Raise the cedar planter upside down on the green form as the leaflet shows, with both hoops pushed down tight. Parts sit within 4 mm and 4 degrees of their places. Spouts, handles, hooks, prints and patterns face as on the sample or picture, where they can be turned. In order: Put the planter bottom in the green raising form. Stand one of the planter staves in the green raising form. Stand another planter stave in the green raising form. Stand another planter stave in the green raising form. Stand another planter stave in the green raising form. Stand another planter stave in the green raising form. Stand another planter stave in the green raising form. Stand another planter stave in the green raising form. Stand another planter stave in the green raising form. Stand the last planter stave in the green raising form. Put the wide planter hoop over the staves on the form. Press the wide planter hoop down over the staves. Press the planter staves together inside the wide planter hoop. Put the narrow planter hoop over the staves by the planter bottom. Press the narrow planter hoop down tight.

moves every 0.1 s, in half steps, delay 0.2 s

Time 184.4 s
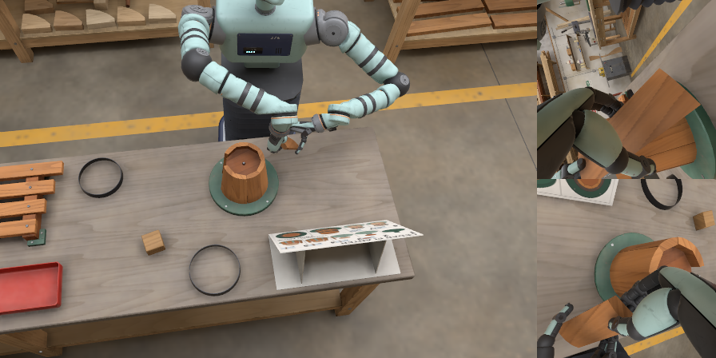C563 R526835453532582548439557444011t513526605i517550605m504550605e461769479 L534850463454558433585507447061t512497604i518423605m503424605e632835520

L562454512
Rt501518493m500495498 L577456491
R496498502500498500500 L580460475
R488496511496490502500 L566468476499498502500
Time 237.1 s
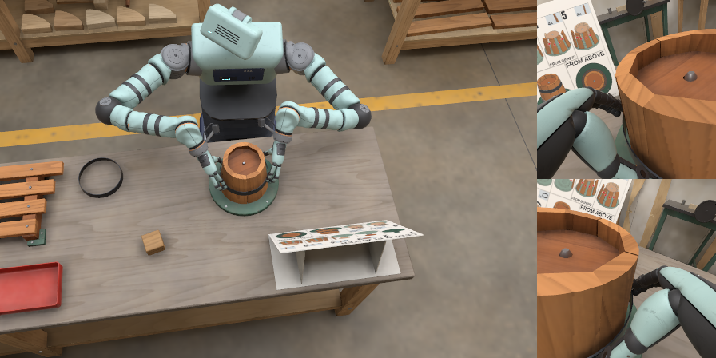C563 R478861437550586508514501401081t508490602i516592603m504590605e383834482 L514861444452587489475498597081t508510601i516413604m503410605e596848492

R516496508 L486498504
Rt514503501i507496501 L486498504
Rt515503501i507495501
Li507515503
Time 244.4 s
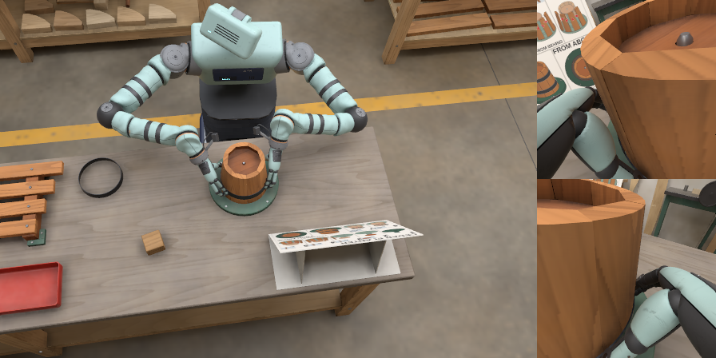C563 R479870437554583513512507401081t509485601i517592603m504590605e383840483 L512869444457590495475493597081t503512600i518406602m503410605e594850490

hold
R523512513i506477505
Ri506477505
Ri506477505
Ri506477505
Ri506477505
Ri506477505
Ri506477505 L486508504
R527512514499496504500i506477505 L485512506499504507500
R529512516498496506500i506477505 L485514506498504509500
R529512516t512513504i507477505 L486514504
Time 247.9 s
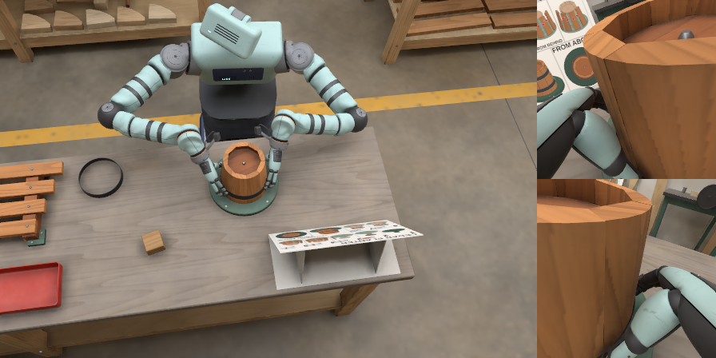C563 R479870437552585511511506401081t508485601i518592603m504590605e384839482 L512869444454589494475494597081t504513601i518405601m503410605e594852491

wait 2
Lt520488504
Ri509475505
Ri509475505
Ri509475505 Lt520488504
hold
Lt521488504
hold
R524512515 L488510505
R513510513 L499508507t521488504
R501508511 L511506509t521488504
R488506508i506476504 L522504511e514514517
R476502507 L531500513499502502500
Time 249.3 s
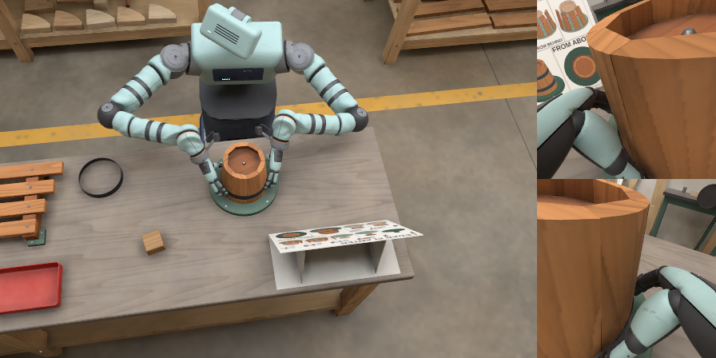C563 R478871437552585511512506401081t513485601i522590604m504590605e382839483 L513870444454588494476494597081t510513602i523406602m503410605e597853493

R471488504496494502500t505511502i500482502 L534492515495502503500t508489502i498515503
R465476502491496505500t500504501i499490501 L540484515492502504500t502493501i497508501
R448470494t494495499i499501499 L555478514493500502500t493503500i496493499
R438472488497498503500t492493499i496517497 L564476514496500502500t489508499i495486498
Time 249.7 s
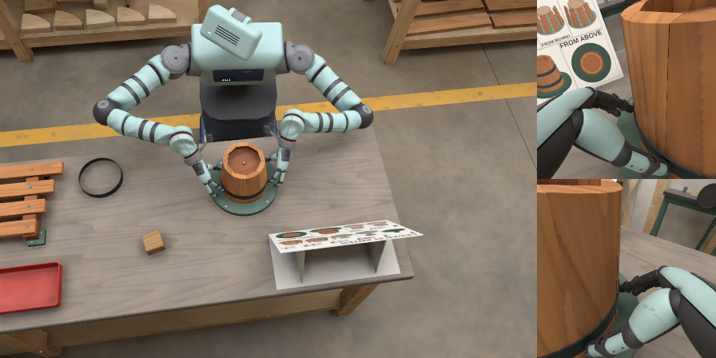C563 R471869437551585510514504401069t522497605i525568609m504590605e377837488 L520869446452587492477496597072t525502605i524426607m503410605e603854501

R445478488t494494499i495521496 L554480510t490508498i496487497
R461486491t496497499i495518496 L536486506
R480494496500500500500 L517494504i499497499
Ri498505498
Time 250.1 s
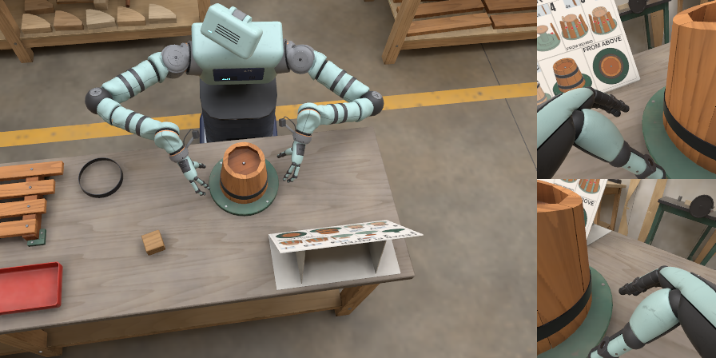C563 R459864435549587509514502401081t514490604i520581607m504590605e371834495 L532865448450586490478499597081t515509604i518413605m503410605e612849511

R499498502 Lt499501500i500499500
hold
hold
hold
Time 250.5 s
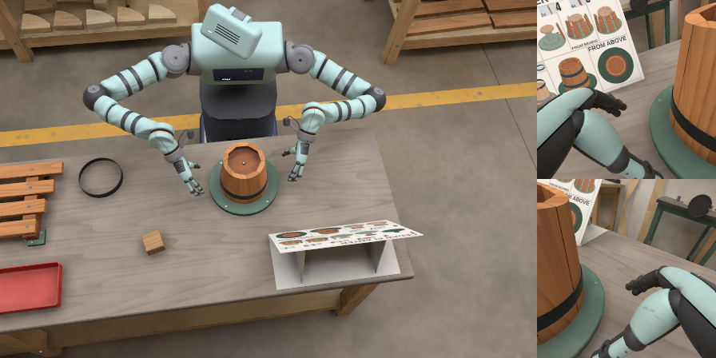C563 R458864434550586509514502401081t513490603i518586605m504590605e371834495 L534865448451586490478498597081t513511603i518411604m503410605e612849511

R502498501
R500500500
R500500500
hold
hold
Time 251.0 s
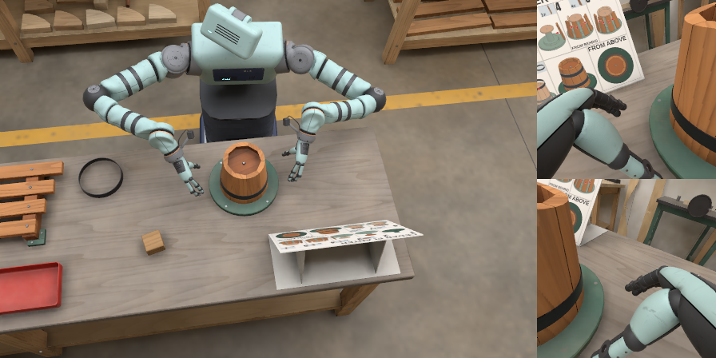C563 R458864434549586509514502401081t512490603i518586605m504590605e371834495 L534865448451586490478498597081t513511603i518411604m503410605e612849511

hold
hold
hold
hold
hold
hold
hold
hold
L500496503
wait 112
R505498504 L494498501
R528502507499500502500 L473506496
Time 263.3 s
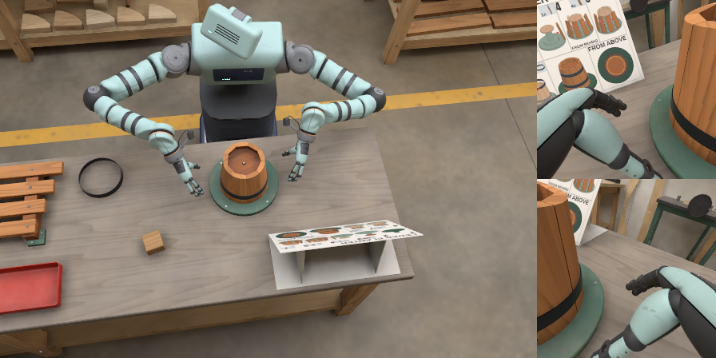C563 R458864434549586509514502401081t512490603i518588605m504590605e371834495 L534865448451586490478498597081t513511603i518411604m503410605e612849511

R552508512 L448512491497498500500
R561512514497500500500 L436514489
R558512514496500502500 L438512490
R551506513 L447506492
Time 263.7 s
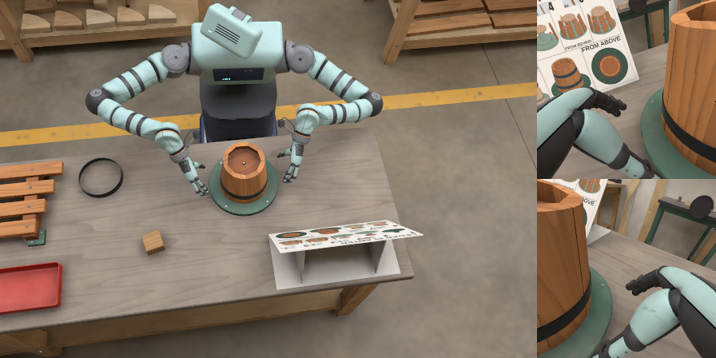C563 R466866435549587508514501401081t512490603i518588605m504590605e376836489 L526867447451586489477499597081t513511603i518411604m503410605e606853503

R540502512 L457502496
R528500510 L471500497
R525498508 L477498497
R534498509 L465496495
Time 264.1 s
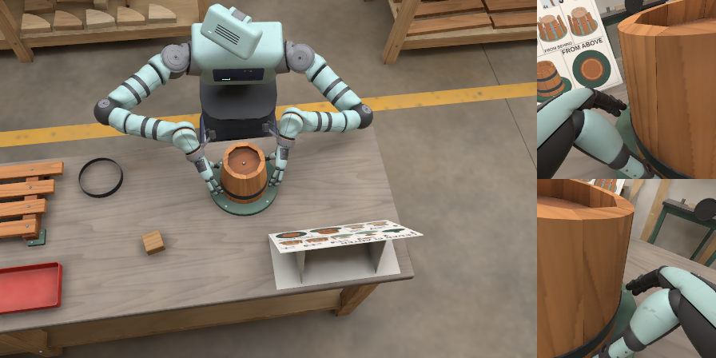C563 R476868437548587507514500401081t512490603i518588605m504590605e382838483 L515869445451586489477499597081t513511603i518411604m503410605e598855495

R545498511 L453496495
R537498512t507504502i503497501 L463498498t509496502i503505502
Rt515506504i506494503 L475500502t517492506i507509505
R520502511t520507505i508491504 Lt523490507i508512506m503504502
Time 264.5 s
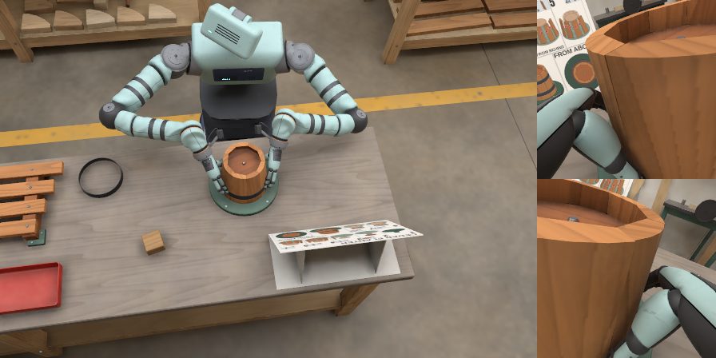C563 R481868438547588506513500401081t499485599i510595601m502591604e386838480 L510868443451587488476500597081t497517598i511403600m501407604e593854491

Rt524509506i510490505m503497501 Lt526489507i509515507m504505502
Rt526512507i511488506 Lt529486507i510517507m504506502
Rt528514507i512487506m504496502 Lt531484507i510518507m504507501
Rt529517507i512485506 Lt533482507i511520507m504507501
